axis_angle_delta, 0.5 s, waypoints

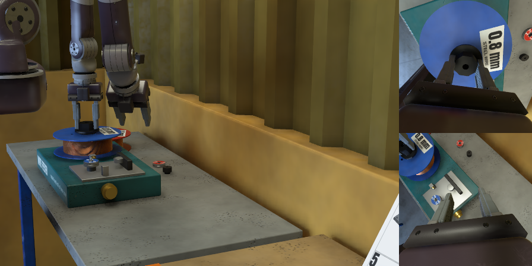R 388 30 217, 34 55 -77, 85 -52 0, 54. L 338 333 149, 0 0 -100, 91 -40 0, 43. Base. Camera -93 -1454 527, 40 89 -22, 91 -41 0

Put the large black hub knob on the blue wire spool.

right position: -0.1 0.0 0.1
left position: 0.0 0.1 0.0; rotation: 0.00 0.00 -1.00 23.3; gripper: 3.4
base: 0.0 0.0 0.0
